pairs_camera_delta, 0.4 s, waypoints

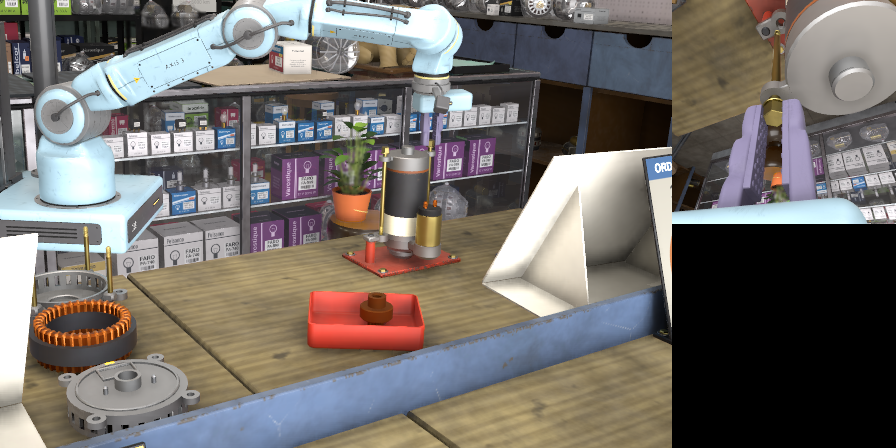R 171 -160 1548, -2 93 36, -95 9 -31, 12. Base. Camera 527, 3 -96 -29

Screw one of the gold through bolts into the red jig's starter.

position x=+0 y=-1 z=+5 rotation rx=-4.3 ry=-0.3 rz=+0.6 grip=-12 | base forward=+0 left=+0 turn_left=+0.0
